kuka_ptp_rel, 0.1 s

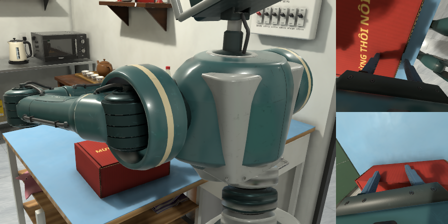R joints 73 10 -76 58 -98 77 -132, 571 -1 86, 1 30 -95, -6 -95 -30, 70. L joints 82 20 -91 108 79 -89 -4, 381 17 118, 4 0 -100, -100 5 -4, 66. Torso joints 404. Base. Camera -368 501 570, 72 -61 -33, -64 -77 3

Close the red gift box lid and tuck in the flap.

L: PTP_REL {A1 -0.10, A2 0.00, A3 -0.08, A4 -0.03, A5 -0.12, A6 0.08, A7 -0.01}
L: GRIP(65.8)
